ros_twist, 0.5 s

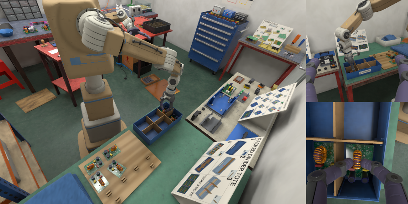R 395 -281 56, -14 -11 -98, -32 95 -5, 11, tips 0 -14 145, 0 13 146. L 348 107 386, 0 -100 -7, -100 0 -1, 126, tips 0 75 146, 0 -74 147. Base. Camera -58 -823 812, 38 59 -71, 89 -43 12

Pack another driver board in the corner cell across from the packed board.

right_twist: {linear: {x: 0.000, y: 0.000, z: 0.000}, angular: {x: 0.00, y: 0.00, z: 0.00}}
right_gripper: {position: 0.022}
right_thumb: {thumb_x: 0.000, thumb_y: -0.019, thumb_z: 0.004}
right_index: {index_x: 0.000, index_y: 0.024, index_z: 0.005}
left_twist: {linear: {x: 0.000, y: 0.000, z: 0.000}, angular: {x: 0.00, y: 0.00, z: 0.00}}
left_gripper: {position: 0.126}
left_thumb: {thumb_x: 0.000, thumb_y: 0.000, thumb_z: 0.000}
left_index: {index_x: 0.000, index_y: 0.000, index_z: 0.000}
cmd_vel: {linear: {x: 0.000, y: 0.000}, angular: {z: 0.000}}
